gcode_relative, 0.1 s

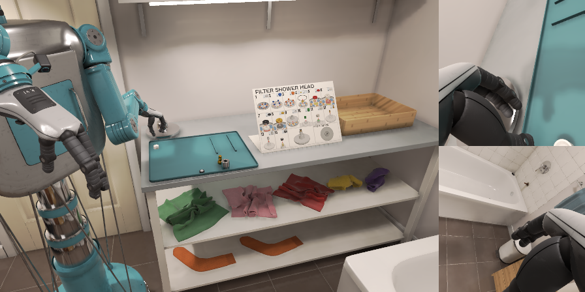R 524 -216 1228, 0 0 -100, 100 0 0, 96, tips 15 -12 123, 21 106 124, 4 106 125. L 12 543 875, 1 1 -100, -14 -99 -1, 33, tips 15 -23 124, 24 -71 125, 6 -71 125. Base. Camera 898 -427 1465, -43 77 -47, 88 48 -3

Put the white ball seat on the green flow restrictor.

T2 G91 G1 X3.0 Y-9.3 Z-7.6 A0.0 B0.1 C1.7 S33.6
